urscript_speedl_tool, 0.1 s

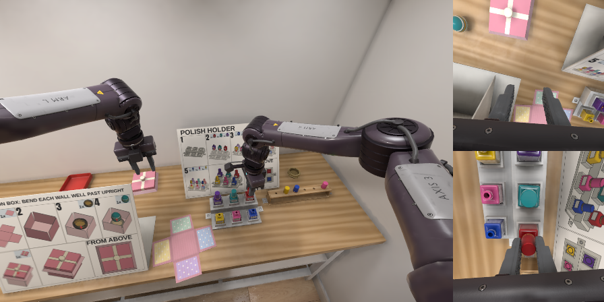R 92 599 428, 0 100 0, -24 0 97, 20. L -283 484 433, 0 100 0, 95 0 31, 40. Base. Camera 698, 0 68 74, 100 0 0

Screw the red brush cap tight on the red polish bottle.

speedl(in_tool([0.000, 0.000, 0.000, -0.04, 0.01, 2.19]), a=5) # right
rq_move(255) # right
speedl(in_tool([0.000, 0.000, 0.000, 0.00, 0.00, 0.00]), a=5) # left
rq_move(162) # left
set_base([0.000, 0.000, 0.00])
